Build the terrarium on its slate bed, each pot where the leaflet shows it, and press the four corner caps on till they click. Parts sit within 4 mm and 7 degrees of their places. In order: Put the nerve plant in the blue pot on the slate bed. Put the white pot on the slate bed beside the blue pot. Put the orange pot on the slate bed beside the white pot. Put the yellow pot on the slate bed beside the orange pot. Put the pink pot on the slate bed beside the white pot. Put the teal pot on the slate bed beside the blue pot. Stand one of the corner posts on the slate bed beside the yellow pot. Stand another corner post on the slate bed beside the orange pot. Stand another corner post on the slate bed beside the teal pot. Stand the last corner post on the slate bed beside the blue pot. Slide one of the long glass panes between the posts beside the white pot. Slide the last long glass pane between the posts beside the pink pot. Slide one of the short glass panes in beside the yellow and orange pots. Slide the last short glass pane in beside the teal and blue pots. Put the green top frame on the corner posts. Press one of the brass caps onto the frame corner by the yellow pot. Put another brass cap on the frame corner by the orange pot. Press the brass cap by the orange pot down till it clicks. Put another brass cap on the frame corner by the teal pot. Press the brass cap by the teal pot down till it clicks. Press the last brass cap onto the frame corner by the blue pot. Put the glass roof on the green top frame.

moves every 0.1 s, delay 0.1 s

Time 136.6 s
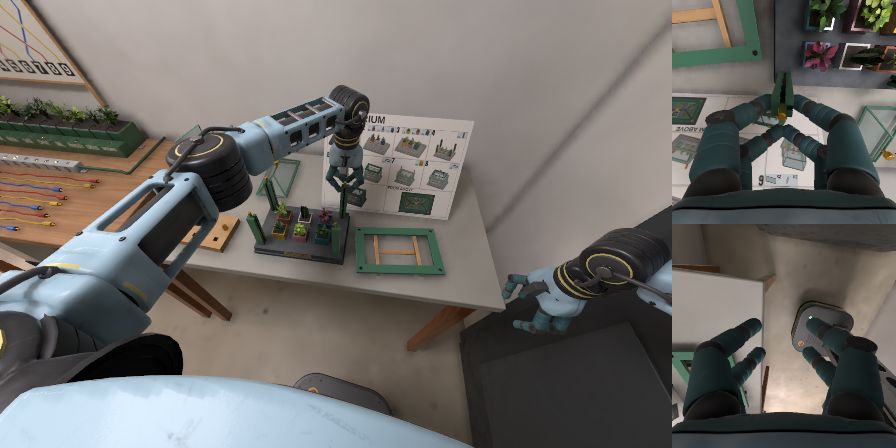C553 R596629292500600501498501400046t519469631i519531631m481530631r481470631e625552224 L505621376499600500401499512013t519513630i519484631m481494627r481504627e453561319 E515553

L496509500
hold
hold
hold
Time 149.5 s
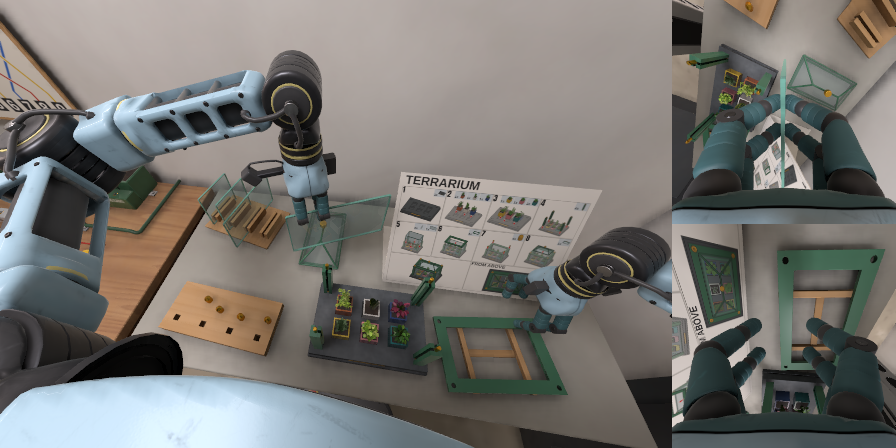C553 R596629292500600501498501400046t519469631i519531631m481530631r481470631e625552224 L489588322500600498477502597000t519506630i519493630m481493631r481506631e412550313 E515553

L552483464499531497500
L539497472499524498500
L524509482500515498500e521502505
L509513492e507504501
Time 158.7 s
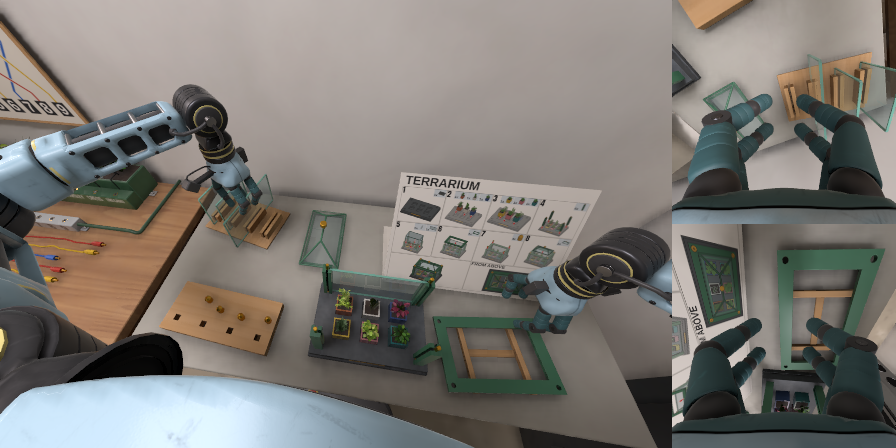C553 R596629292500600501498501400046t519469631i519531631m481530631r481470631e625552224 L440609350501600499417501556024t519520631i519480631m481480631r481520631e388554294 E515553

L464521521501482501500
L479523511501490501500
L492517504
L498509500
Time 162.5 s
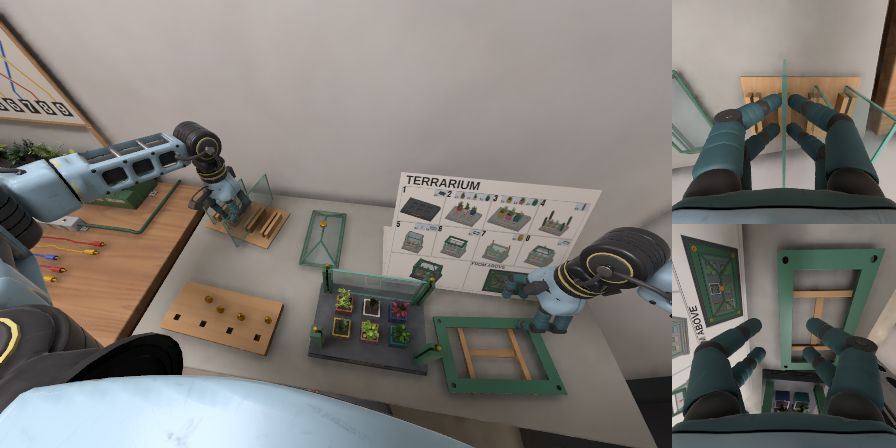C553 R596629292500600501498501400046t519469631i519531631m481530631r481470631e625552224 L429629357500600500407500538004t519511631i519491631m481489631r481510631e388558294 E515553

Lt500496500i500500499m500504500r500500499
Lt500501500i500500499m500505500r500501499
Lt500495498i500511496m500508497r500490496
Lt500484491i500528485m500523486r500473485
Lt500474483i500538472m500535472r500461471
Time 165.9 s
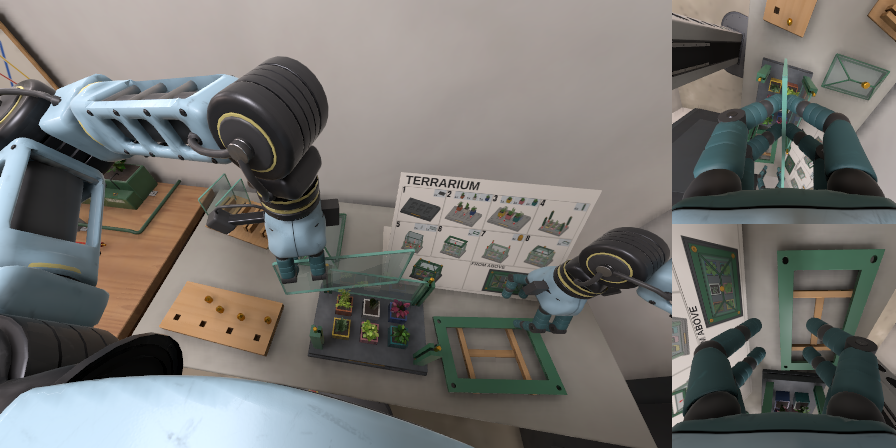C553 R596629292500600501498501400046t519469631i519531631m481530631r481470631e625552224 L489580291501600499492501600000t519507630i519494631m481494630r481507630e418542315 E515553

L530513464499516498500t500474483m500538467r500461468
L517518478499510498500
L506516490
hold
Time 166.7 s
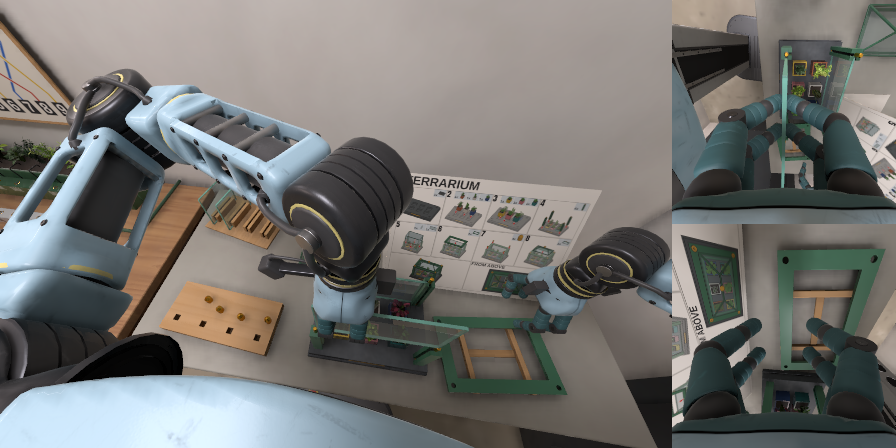C553 R596629292500600501498501400046t519469631i519531631m481530631r481470631e625552224 L502587277502600497515503599000t519507630i519494631m481494630r481507630e437542320 E515553

hold
L498499499
hold
hold
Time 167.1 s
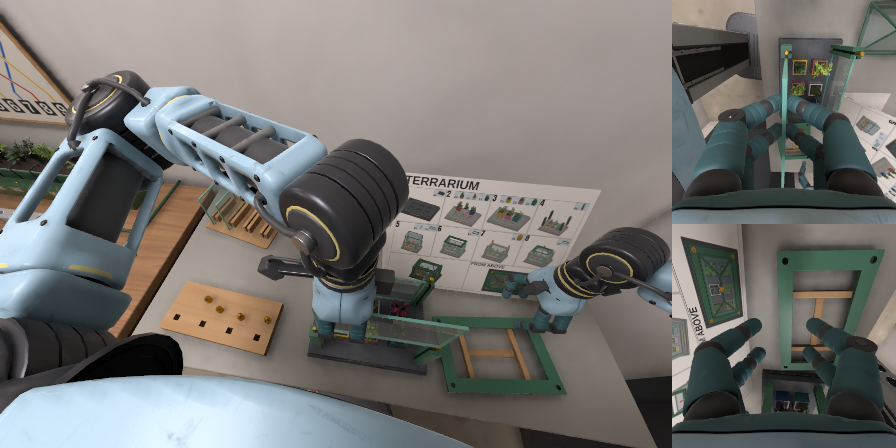C553 R596629292500600501498501400046t519469631i519531631m481530631r481470631e625552224 L501587277503600497515503599000t519507630i519494631m481494630r481507630e436542320 E515553

hold
hold
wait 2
L497500499
hold
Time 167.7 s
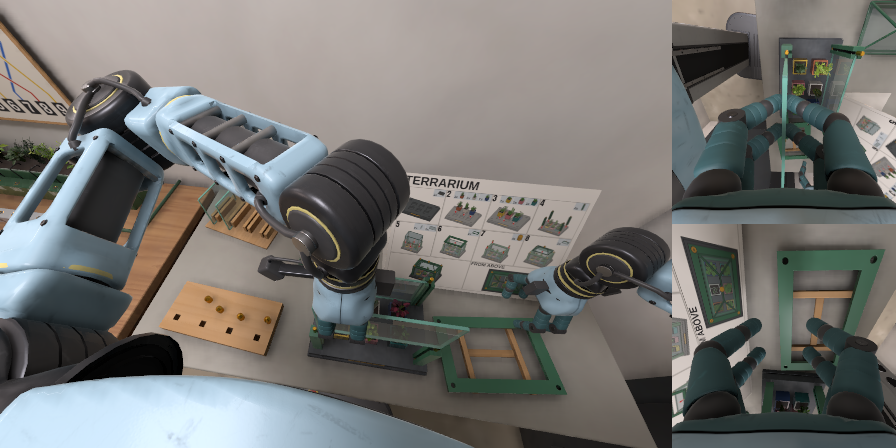C553 R596629292500600501498501400046t519469631i519531631m481530631r481470631e625552224 L502587277503600497515503599000t519507630i519494631m481494630r481507630e436542320 E515553

hold
Li500540465r500461469
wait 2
L498502500500500500500
L498506500
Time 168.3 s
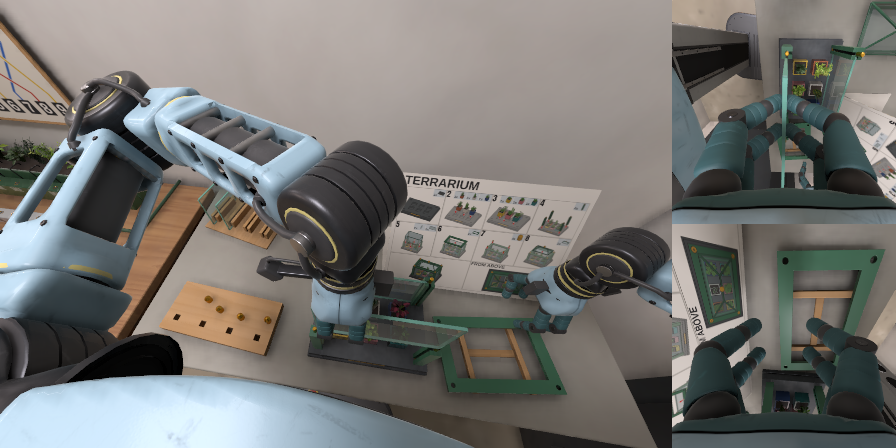C553 R596629292500600501498501400046t519469631i519531631m481530631r481470631e625552224 L501587277503600497515503599000t519507630i519494630m481494630r481507631e436542320 E515553

L498510500
L499510500
L499507500
L499504499
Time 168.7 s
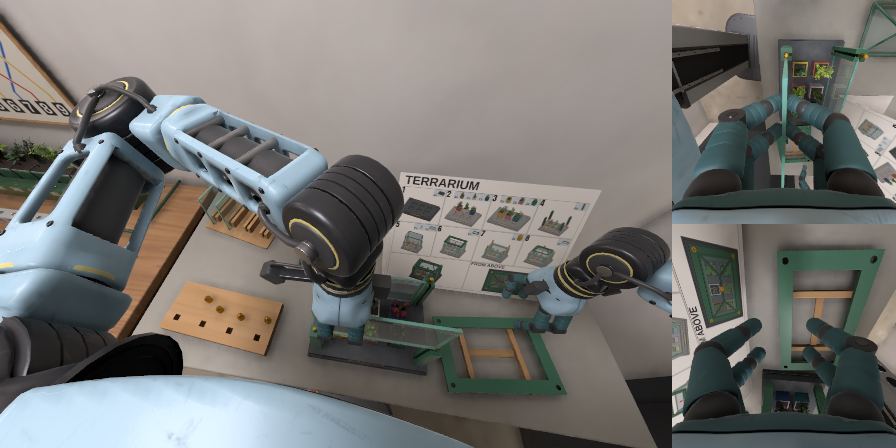C553 R596629292500600501498501400046t519469631i519531631m481530631r481470631e625552224 L501591277502600497515503599000t519507630i519494630m481494630r481507631e436544320 E515553

hold
hold
hold
L499500499
hold
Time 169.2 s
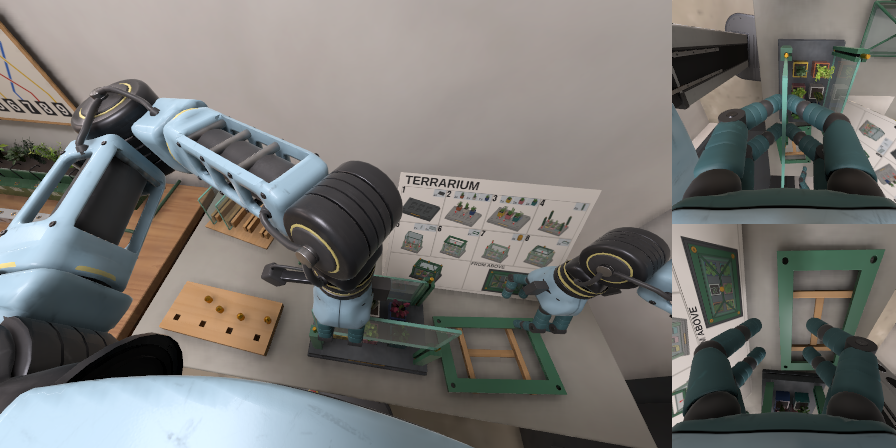C553 R596629292500600501498501400046t519469631i519531631m481530631r481470631e625552224 L501591277502600497515503599000t519507630i519494630m481494630r481507631e436544320 E515553

hold
hold
L498502499501499499500
L499506499
L499508499
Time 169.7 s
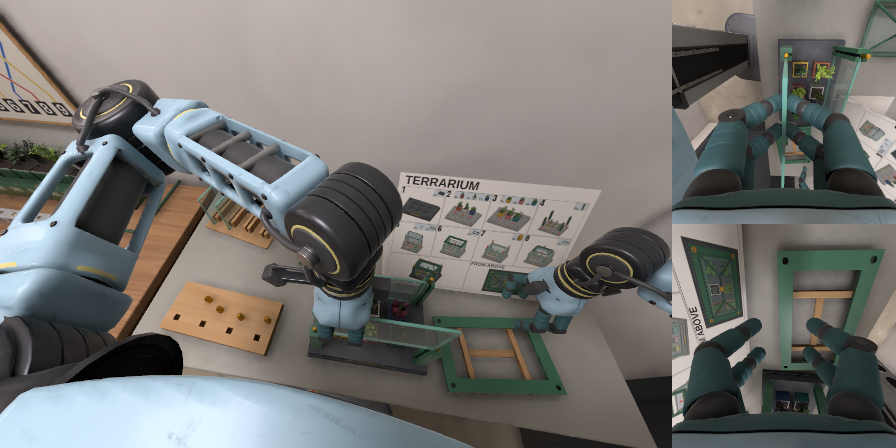C553 R596629292500600501498501400046t519469631i519531631m481530631r481470631e625552224 L501592277503600497514502599000t519507630i519494630m481494630r481507631e436544320 E515553

L499508499t500475484m500538466
L498505499500500500500
hold
L499500499
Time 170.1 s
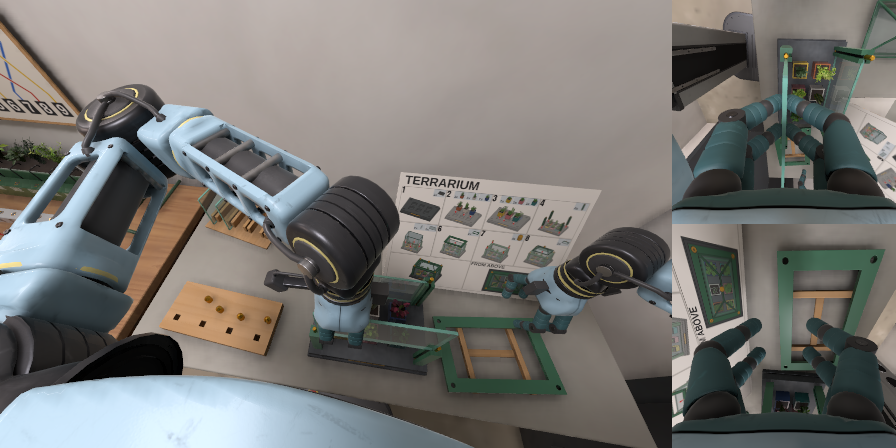C553 R596629292500600501498501400046t519469631i519531631m481530631r481470631e625552224 L501595277503600498514502599000t519507630i519494630m481494630r481507631e436546320 E515553

L499500499
hold
hold
hold
L499507499
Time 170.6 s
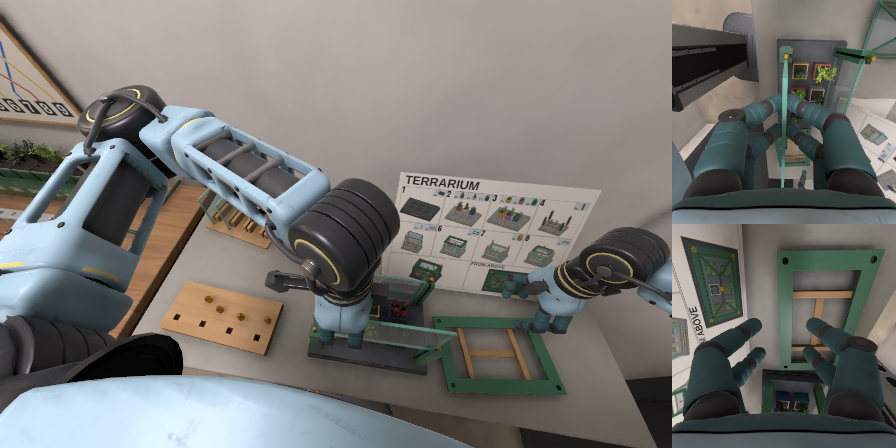C553 R596629292500600501498501400046t519469631i519531631m481530631r481470631e625552224 L501595277502600498514502599000t519507630i519494630m481494630r481507631e436546320 E515553

L499515499
L499526499
L499532499
L498537499
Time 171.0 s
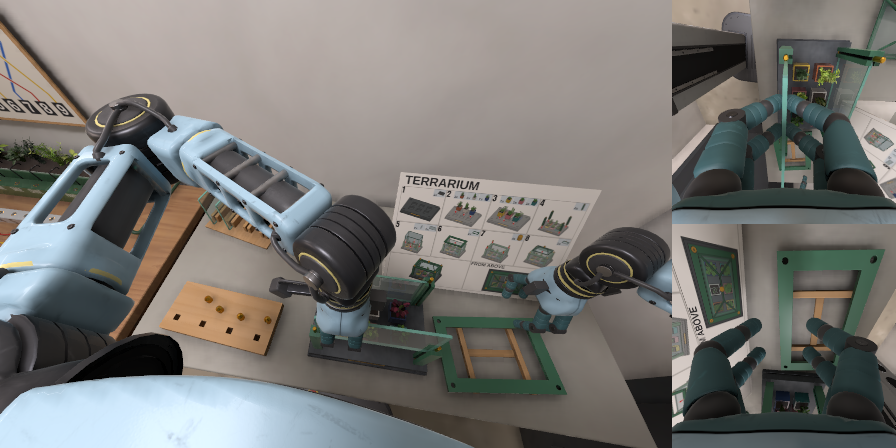C553 R596629292500600501498501400046t519469631i519531631m481530631r481470631e625552224 L501602277502600498514502599000t519507630i519494630m481494630r481507631e436548320 E515553

L498539499
L498539499
L498537499
L498528499
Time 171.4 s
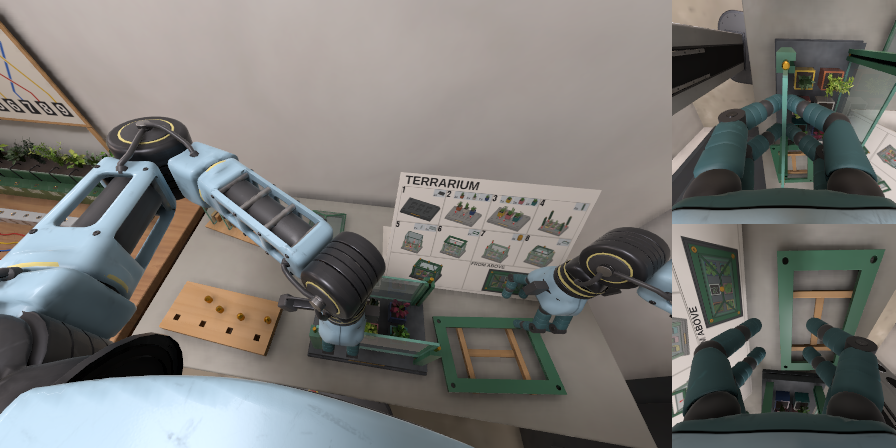C553 R596629292500600501498501400046t519469631i519531631m481530631r481470631e625552224 L501616277502600497514502599000t519507630i519494630m481494630r481507631e436555320 E515553

L499519499
L499512499
L499508500
L499505500
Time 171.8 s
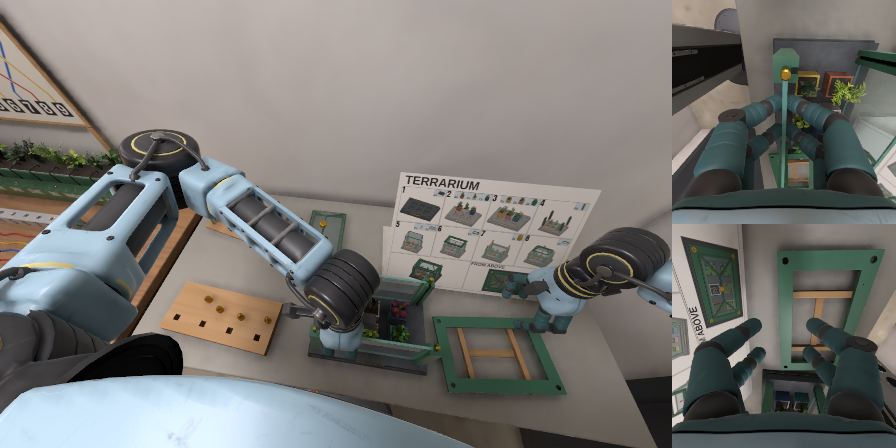C553 R596629292500600501498501400046t519469631i519531631m481530631r481470631e625552224 L501623277502600498514502599000t519507630i519494630m481494630r481507631e436560320 E515553

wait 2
L498501499
hold
L498502499t500481489i500533475m500531476r500469479
Lt500493497i500513494m500512494r500488495
Lt500501500i500499500m500499500r500501500
Lt500503500i500497500m500497500r500503500
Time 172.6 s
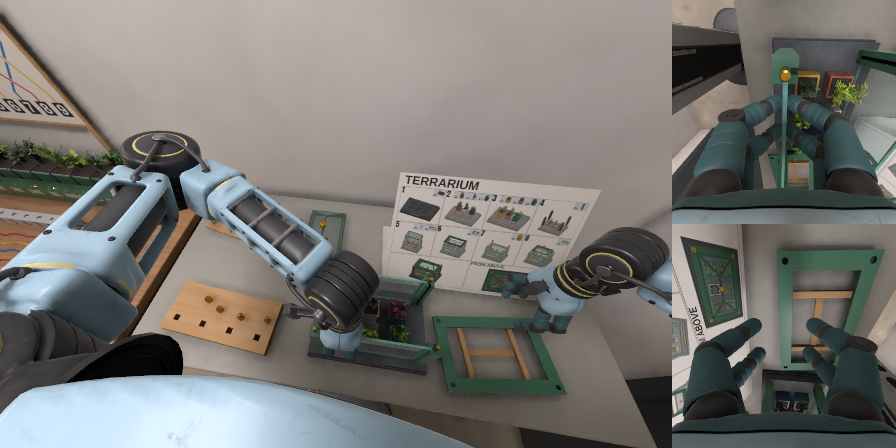C553 R596629292500600501498501400046t519469631i519531631m481530631r481470631e625552224 L501624277502600498514502599000t519508630i519493631m481493631r481508631e436560320 E515553

Lt500505500i500495500m500496500r500505500
Lt500512501i500487500m500488500r500512500
L499499499500500500500t500510501
L499499499t500505501i500492500m500492500r500507500
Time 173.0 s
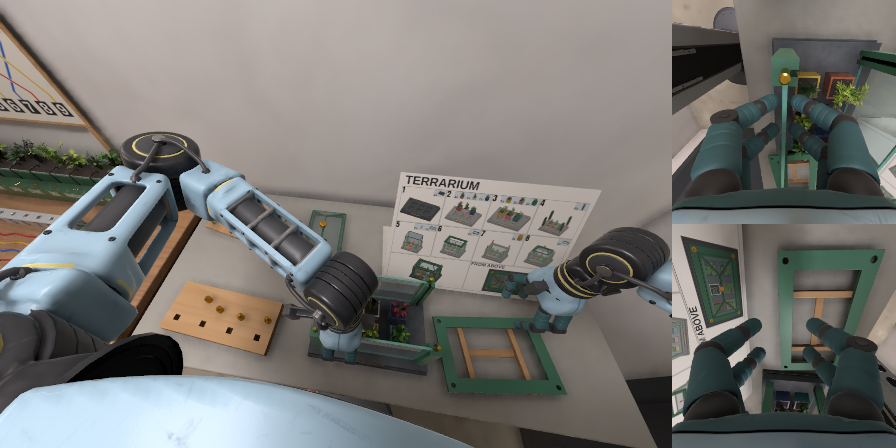C553 R596629292500600501498501400046t519469631i519531631m481530631r481470631e625552224 L501624277503600498514502599016t519517631i519485631m481485631r481516631e436561320 E515553

Lt500501500m500497500
hold
L499498500
L499487499
L498473500
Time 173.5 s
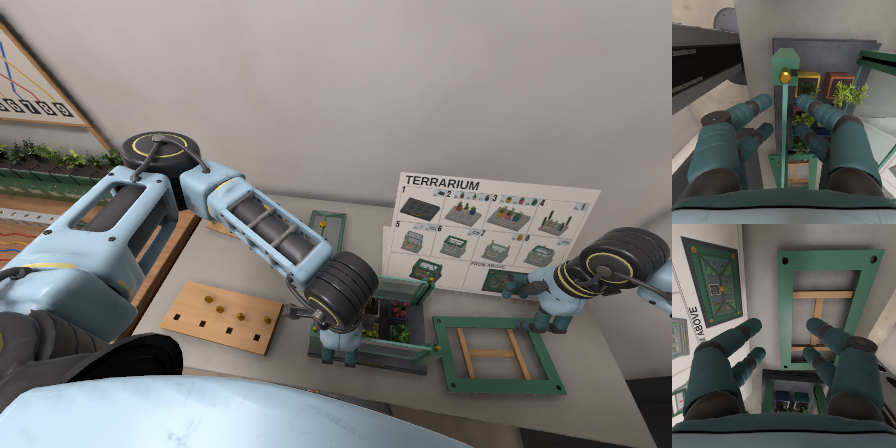C553 R596629292500600501498501400046t519469631i519531631m481530631r481470631e625552224 L501624277502600498514502599024t519520631i519479631m481480631r481520631e436560320 E515553

L495460505500503500500
L491455513500506500500
L482460528500512500500
L474470542501517500500
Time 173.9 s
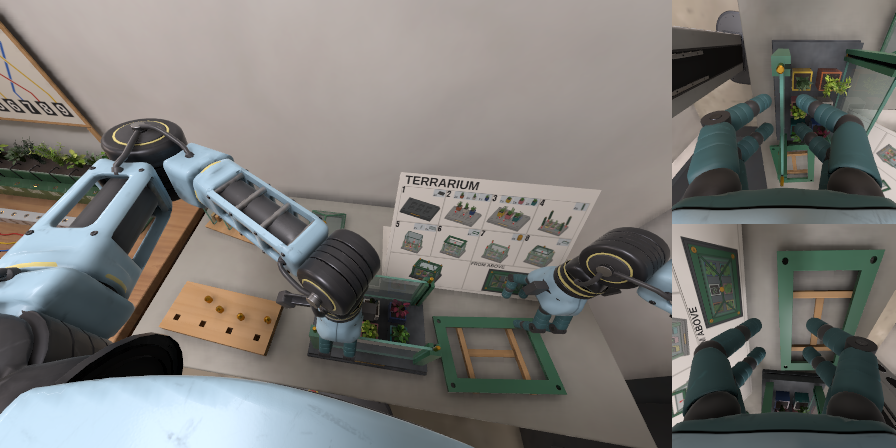C553 R596629292500600501498501400046t519469631i519531631m481530631r481470631e624552224 L500612279503600498517502599024t519520631i519479631m481480631r481520631e433555320 E515553

L468483552501521500500
L466492557501523500500
L465498558501524500500
L464501558501525501500e457498477
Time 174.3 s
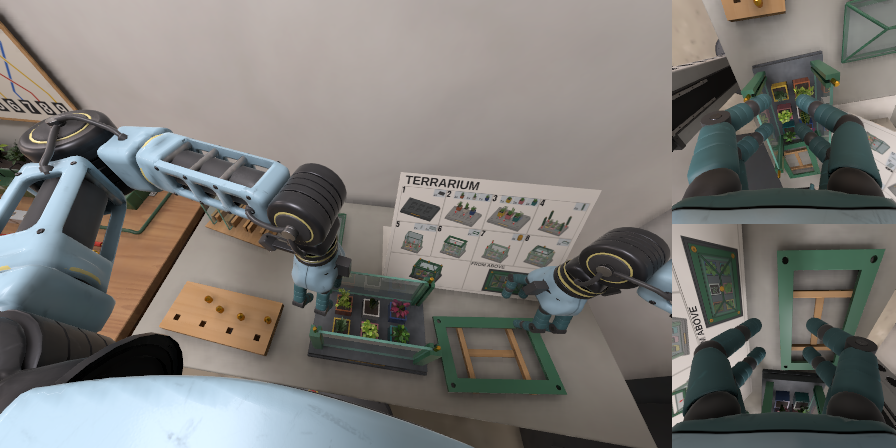C553 R596629292500600501498501400046t519469631i519531631m481530631r481470631e625552224 L491605296503600498538501592024t519520631i519479631m481480631r481520631e416551315 E515553

L463502557502525501500
L462502556502525501500
L460502555502524500500
L459502555502524500500
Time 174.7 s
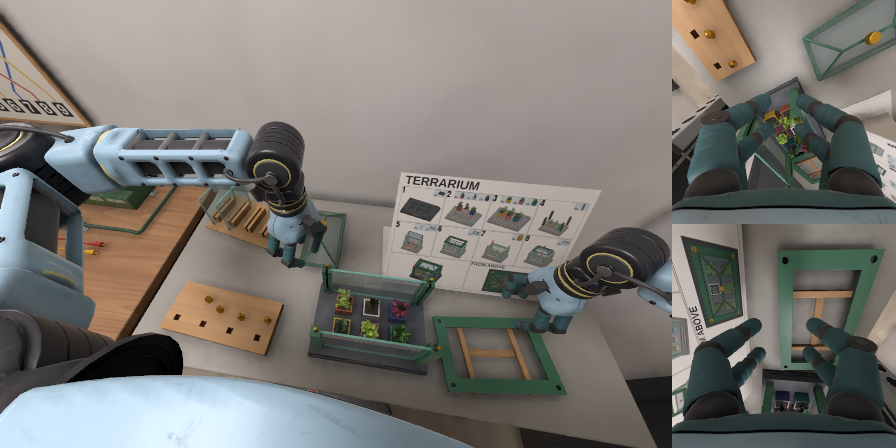C553 R596629292500600501498501400046t519469631i519531631m481530631r481470631e625552224 L479605316502600497564501577024t519520631i519479631m481480631r481520631e402551308 E515553

L457503554502524500500
L456503553502525501500
L455502551502525501500
L454502550502525501500
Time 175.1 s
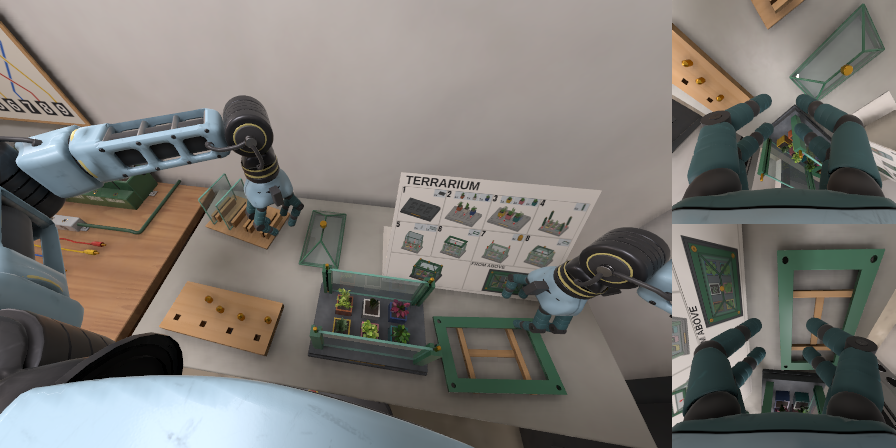C553 R596629292500600501498501400046t519469631i519531631m481530631r481470631e625552224 L465606335502600498583500555024t519520631i519479631m481480631r481520631e395552302 E515553

L452502548502525500500
L450503547502525500500
L448502545502524501500
L447502543502524501500e500498501
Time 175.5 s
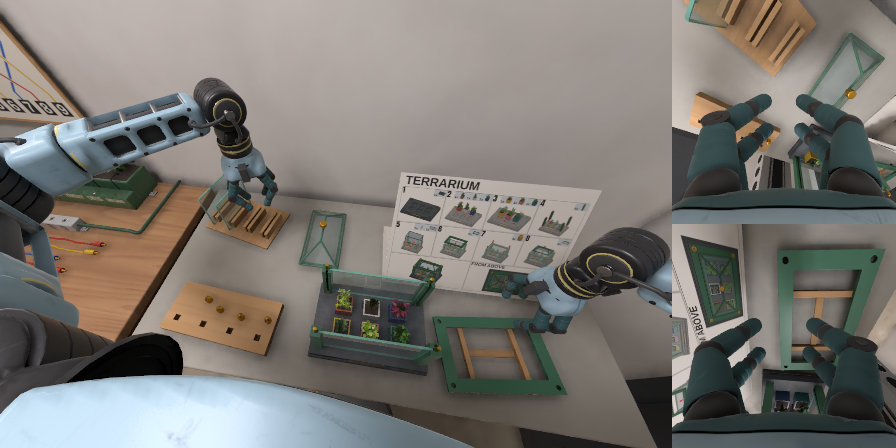C553 R596629292500600501498501400046t519469631i519531631m481530631r481470631e625552224 L449607352502600498596499528024t519520631i519479631m481480631r481520631e393552300 E515553

L446502542502524501500e503497504
L446502541502525501500
L445503540502525501500
L445504539502524501500
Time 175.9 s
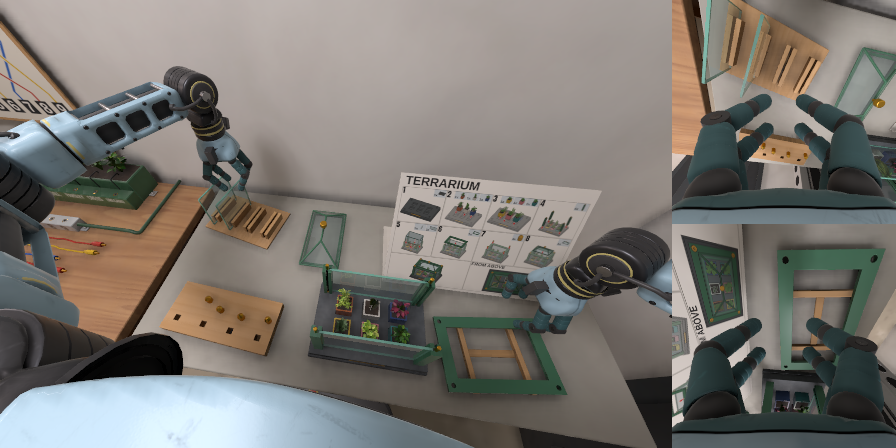C553 R596629292500600501498501400046t519469631i519531631m481530631r481470631e625552224 L431608367501600499600499499024t519520631i519479631m481480631r481520631e394552300 E515553

L446509538502523501500
L449514536502522501500
L462520526502517501500
L477523515501510502500
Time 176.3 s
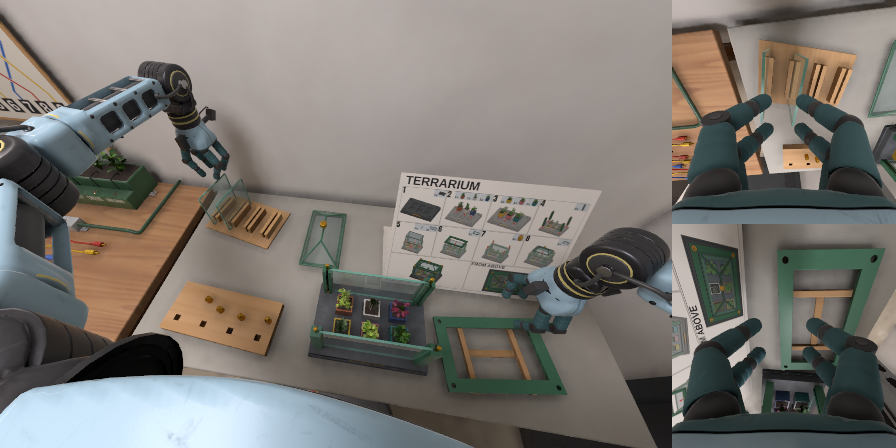C553 R596629292500600501498501400046t519469631i519531631m481530631r481470631e625552224 L413610381501600499596498471024t519520631i519479631m481480631r481520631e400553306 E515553

L490518506501505502500
L496510502
hold
L499501499
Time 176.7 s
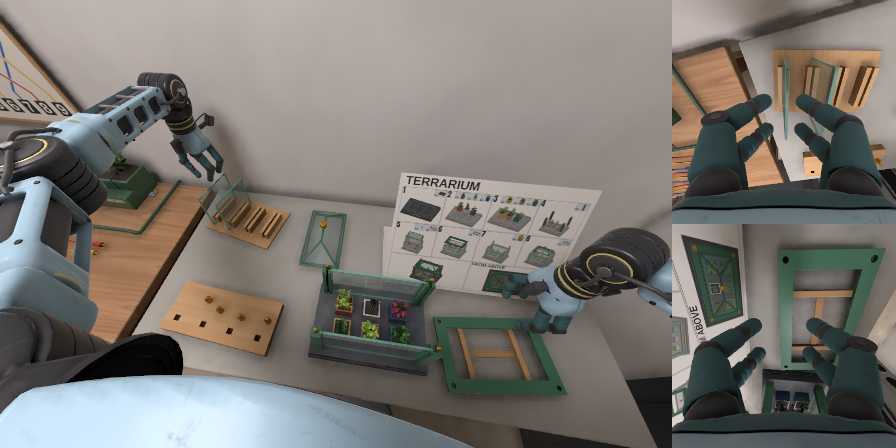C553 R596629292500600501498501400046t519469631i519531631m481530631r481470631e625552223 L407617385500600500593499462024t519520631i519479631m481480631r481520631e404555309 E515553

hold
L500501499
hold
hold
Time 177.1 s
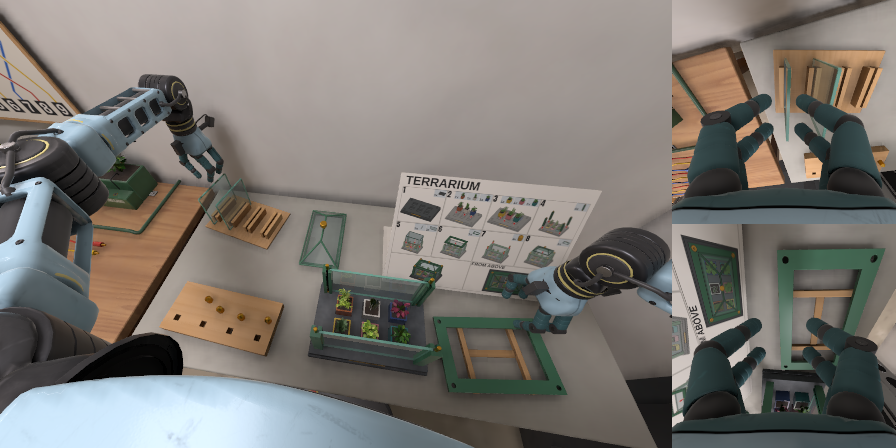C553 R596629292500600501498501400046t519469631i519531631m481530631r481470631e625552224 L407618385500600500593500462024t519520631i519479631m481480631r481520631e404556309 E515553

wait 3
L501498498
hold
hold
L501499498
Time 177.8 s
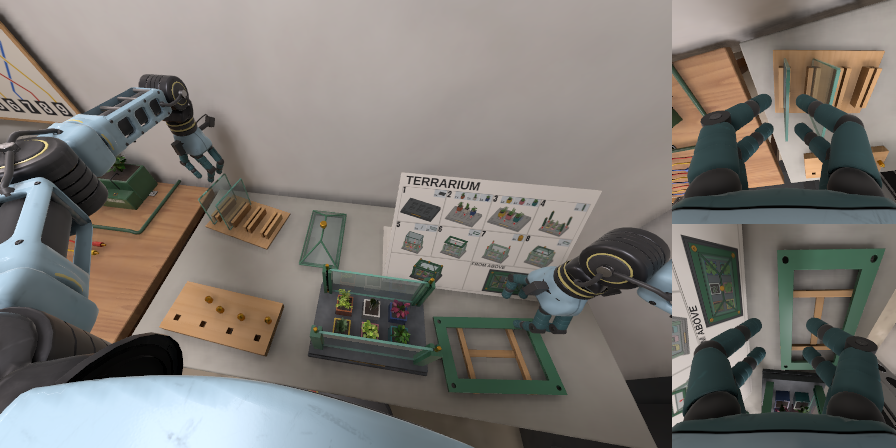C553 R596629292500600501498501400046t519469631i519531631m481530631r481470631e625552224 L407617385500600500593500462024t519520631i519479631m481480631r481520631e404556309 E515553

hold
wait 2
L500509499
L501518500
L501525500
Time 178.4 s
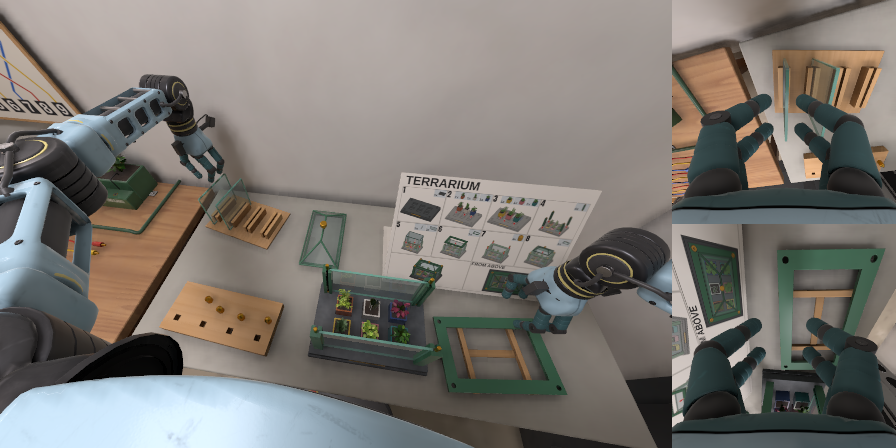C553 R596629292500600501498501400046t519469631i519531631m481530631r481470631e625552224 L407618385500600500593500462024t519520631i519479631m481480631r481520631e404556309 E515553

L501525499
L500521498
L500515498
hold
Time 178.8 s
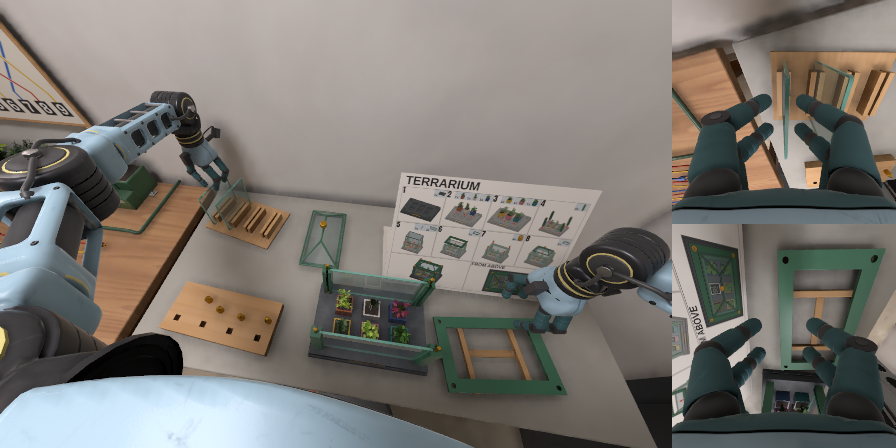C553 R596629292500600501498501400046t519469631i519531631m481530631r481470631e625552224 L408627385500600500593500462024t519520631i519479631m481480631r481520631e406559309 E515553

hold
L500500499
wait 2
Lt500495500i500504500m500504500r500495500
hold
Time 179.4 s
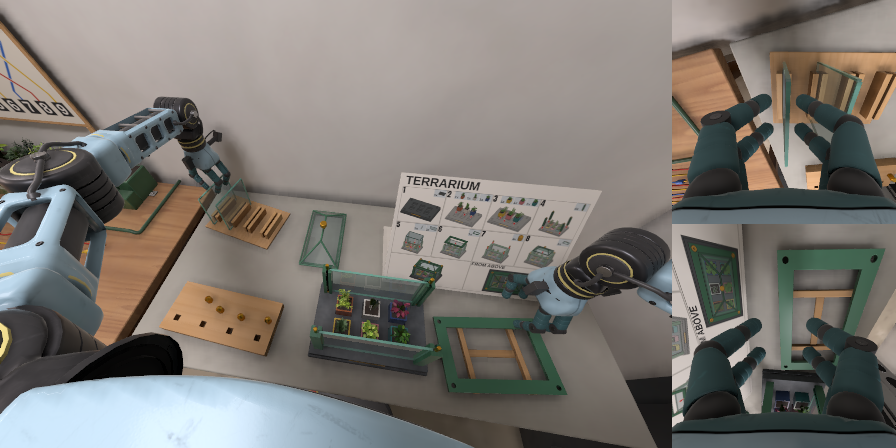C553 R596629292500600501498501400046t519469631i519531631m481530631r481470631e625552224 L408629386500600500593500462024t519520631i519479631m481480631r481520631e407560310 E515553

Lt500495500i500504500m500504500r500495500
Lt500495500i500504500m500504500r500495500
Lt500495500i500504500m500504500r500495500
Lt500495500i500504500m500504500r500495500
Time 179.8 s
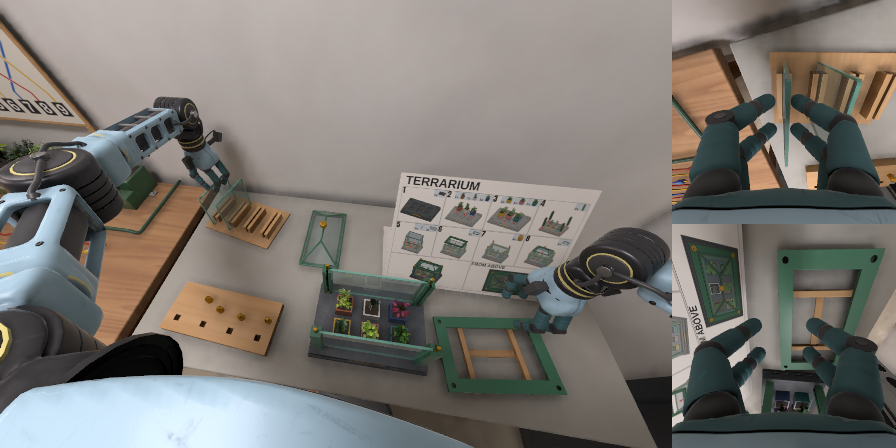C553 R596629292500600501498501400046t519469631i519531631m481530631r481470631e625552224 L408629386500600500593500462014t519514631i519484631m481484631r481515631e407560310 E515553

Lt500495500i500504500m500504500r500495500
Lt500495500i500504500m500504500r500495500
Lt500495500i500504500m500504500r500495500
Lt500499500i500504500m500505500r500495500
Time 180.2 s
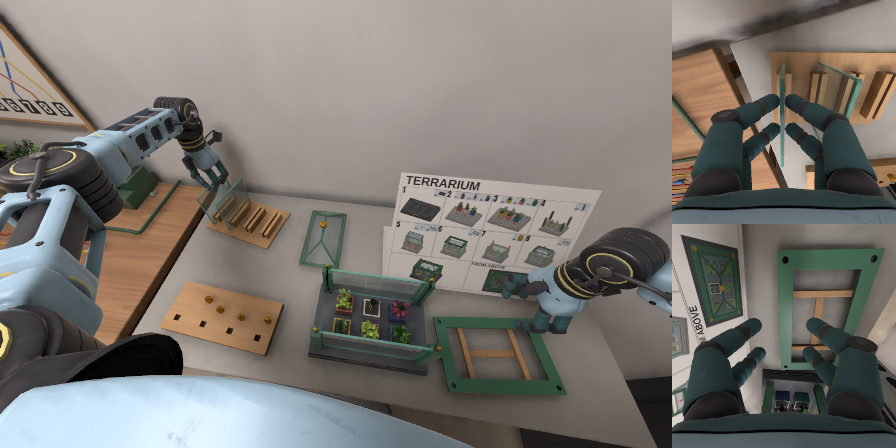C553 R596629292500600501498501400046t519469631i519531631m481530631r481470631e625552224 L408629386500600500593500462003t519508631i519488631m481489631r481509631e407560310 E515553

Lt500495497i500508496m500508496r500492496
Lt500483491i500525486m500525486r500476485
Lt500474483i500536473m500537473r500464471
Lt500473481i500539469m500539468r500461467
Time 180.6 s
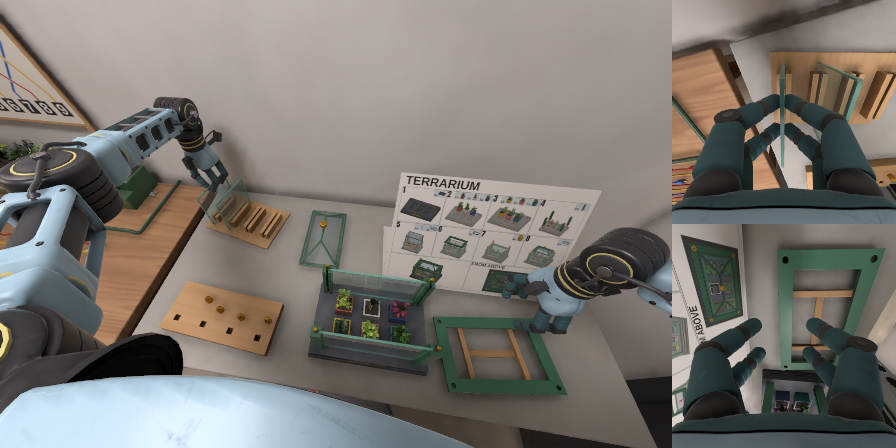C553 R596629292500600501498501400046t519469631i519531631m481530631r481470631e625552224 L408629386500600500593500462000t519505630i519491630m481491631r481506631e407560310 E515553

hold
L501497498
L501494498
L500486498
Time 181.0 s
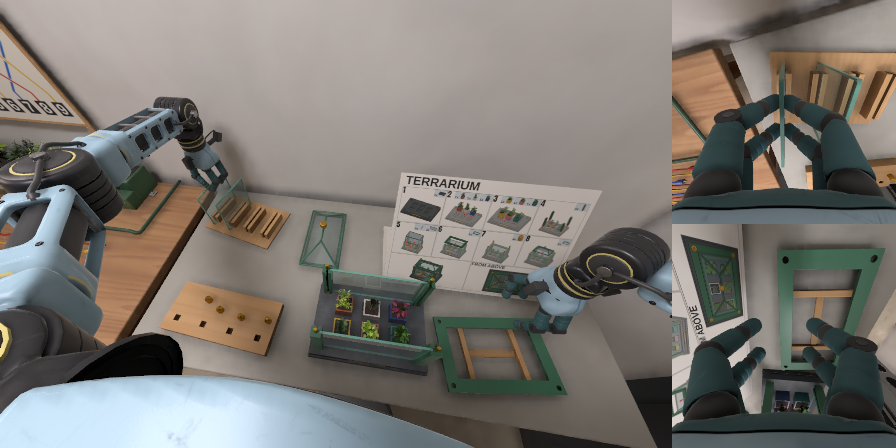C553 R596629292500600501498501400046t519469631i519531631m481530631r481470631e625552224 L408629385500600500593500462000t519504630i519491630m481492630r481505630e407560310 E515553

L500478499
L500470498
L501463498
L502454497
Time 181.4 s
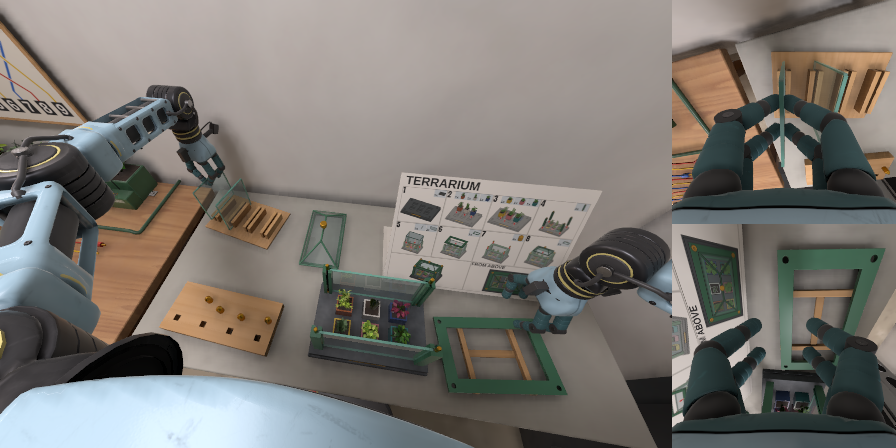C553 R596629292500600501498501400046t519469631i519531631m481530631r481470631e625552223 L408621385500600500593500462000t519504630i519491630m481492630r481505630e405558309 E515553

L504445495
L509440488500499500500
L517441480500498500500
L527450470500497500500
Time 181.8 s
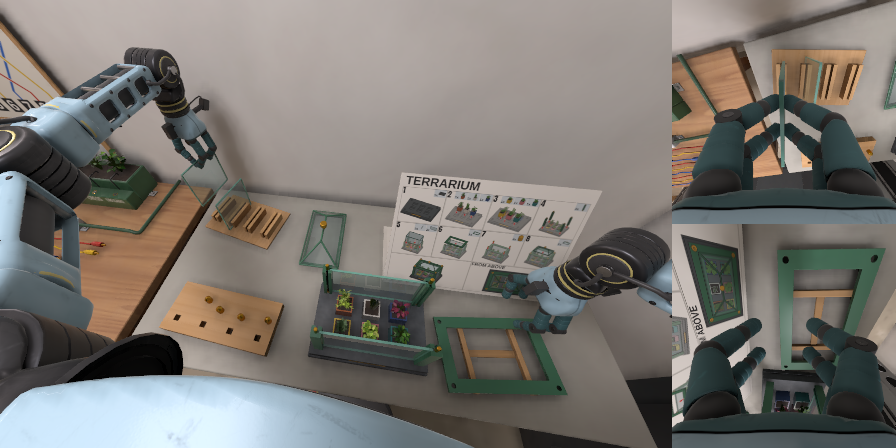C553 R596629292500600501498501400046t519469631i519531631m481530631r481470631e625552223 L410603383500600501593501463000t519504630i519491630m481492630r481505630e402551307 E515553

L535460463499497500500
L540473457499497500500e483491484
L544483454498496500500
L546489452499496500500
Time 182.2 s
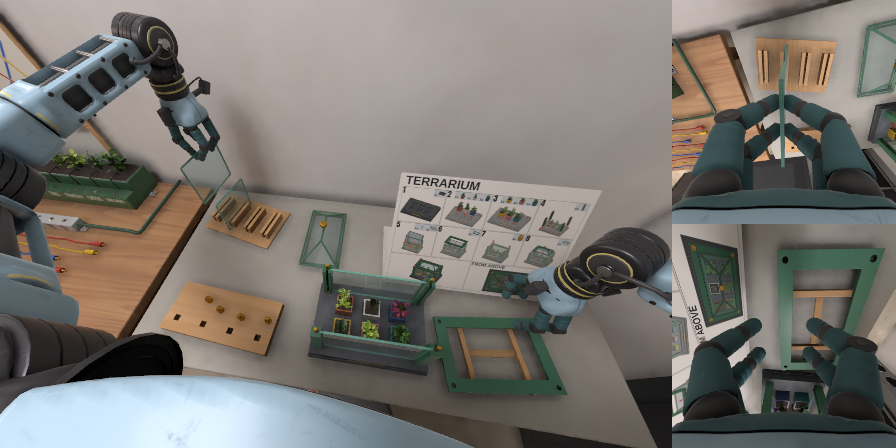C553 R596629292500600501498501400046t519469631i519531631m481530631r481470631e625552224 L422590371499600502594502466000t519504630i519491630m481492630r481505630e395547301 E515553

L547492451498496499500
L546492451499496499500
L546492451498496499500
L546492451499496500500
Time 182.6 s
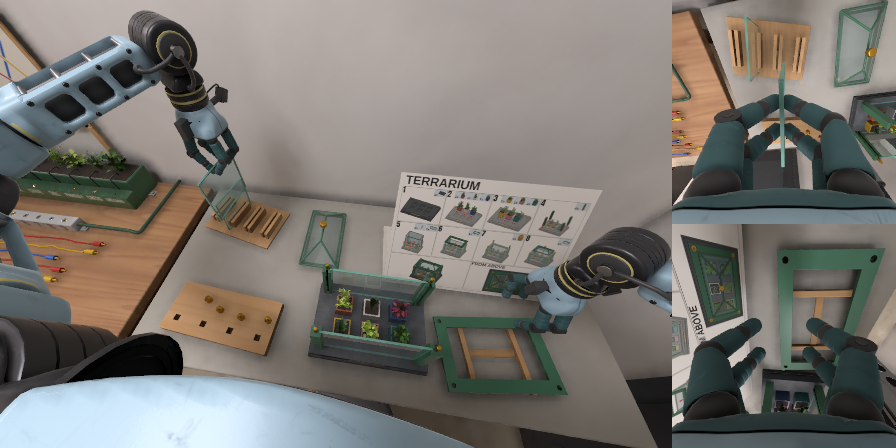C553 R596629292500600501498501400046t519469631i519531631m481530631r481470631e625552224 L437587355499600502596502471000t519504630i519491630m481492630r481505630e390546296 E515553

L547492451498497500500
L547492452499497499500
L547493452499496499500
L546493451499496499500e515491514
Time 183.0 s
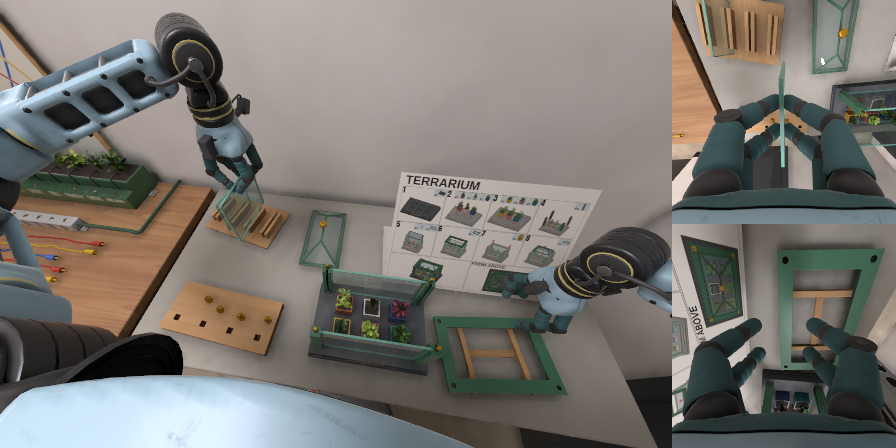C553 R596629292500600501498501400046t519469631i519531631m481530631r481470631e625552224 L451584341498600502597502474000t519504630i519491630m481492630r481505630e391546297 E515553

L546493451498496500500e518488517
L546493451498496500500
L547493451499496500500
L547493451499496500500t500475483i500539468
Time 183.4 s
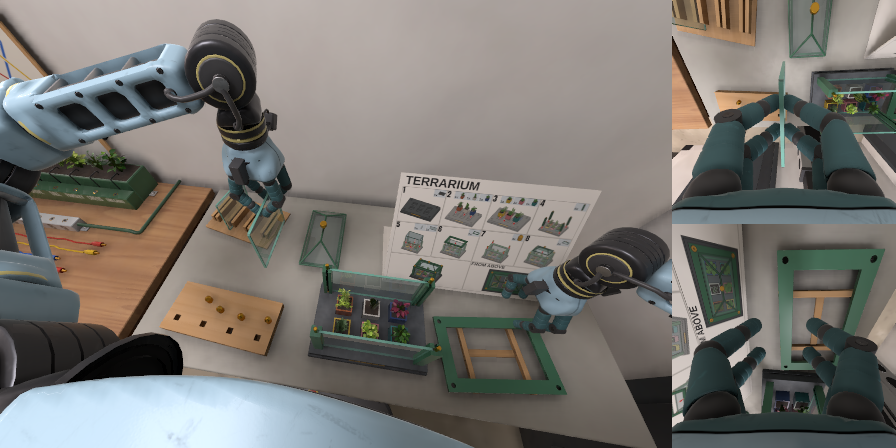C553 R596629292500600501498501400046t519469631i519531631m481530631r481470631e625552224 L467582324498600501598502479000t519504630i519491630m481492630r481505630e397542302 E515553

L546495451499497499500
L545500452499497499500
L542506455499497499500
L531514466
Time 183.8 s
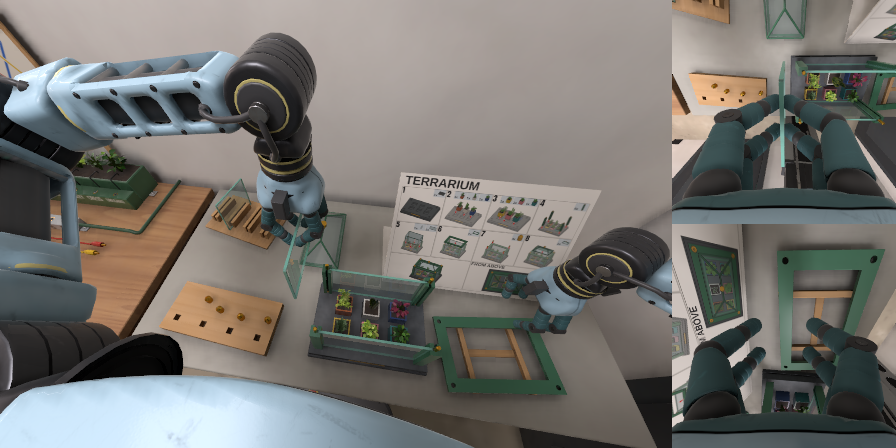C553 R596629292500600501498501400046t519469631i519531631m481530631r481470631e625552224 L485581306497600502599503484000t519504630i519491630m481492630r481505630e409538311 E515553

L518519480e519502509
L507516491499499499500e508504504
L501509496e502502501
Le500501500
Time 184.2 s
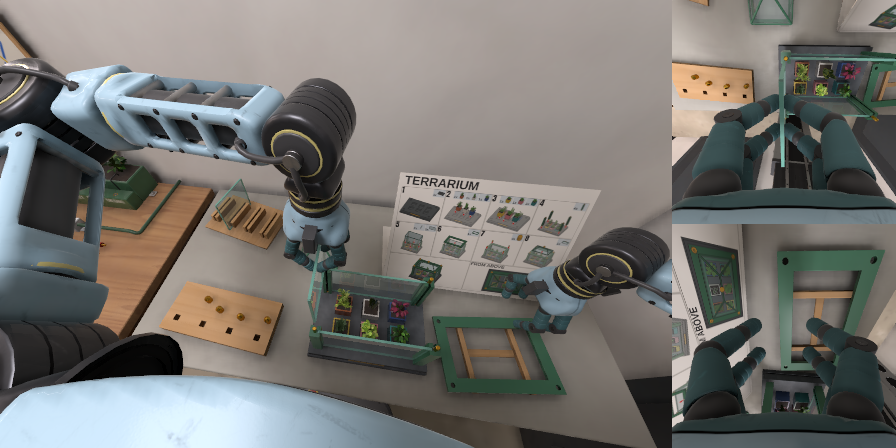C553 R596629292500600501498501400046t519469631i519531631m481530631r481470631e625552224 L492586299497600501599503486000t519504630i519491630m481492630r481505630e418538315 E515553

hold
L500500498
hold
hold
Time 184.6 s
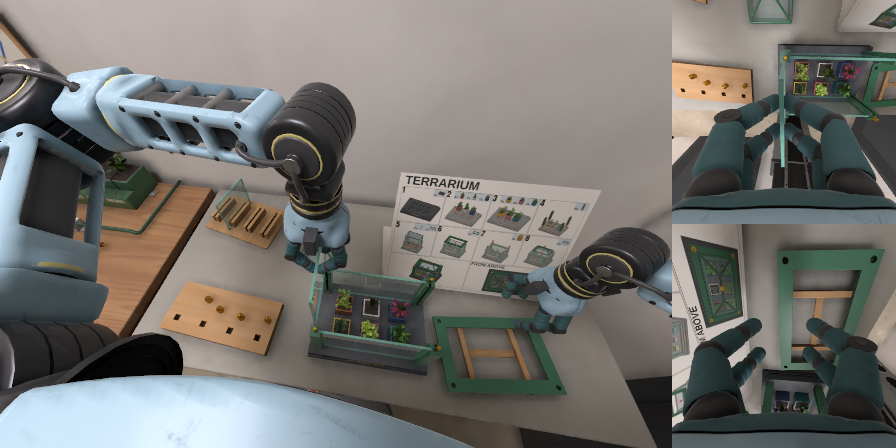C553 R596629292500600501498501400046t519469631i519531631m481530631r481470631e625552224 L492587299498600501599502486000t519504630i519491630m481492630r481505630e419538315 E515553

hold
hold
hold
L498500500
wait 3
